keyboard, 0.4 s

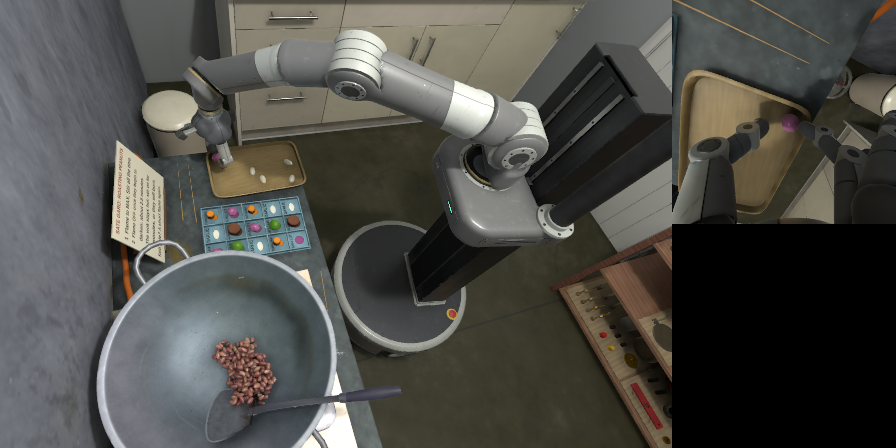R -198 919 725, -1 100 1, -59 -1 80, 39, tips 0 -32 176, 30 125 157, 0 30 178, -30 119 162. Base. Camera 950, 16 86 49, 98 -18 0

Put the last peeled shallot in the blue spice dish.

> d2 f8 s3 x14 thumb 0 5 0 middle 0 -5 0
